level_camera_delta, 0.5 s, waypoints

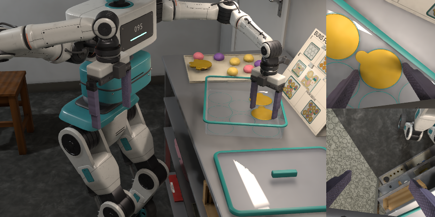R -144 630 1085, 0 100 0, 53 0 85, 128. L 397 879 1534, -1 100 0, 64 0 -77, 97. Base. Camera 901, 0 49 87, 100 0 0

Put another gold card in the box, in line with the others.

R500500500 L480410540500479500501 B499500500
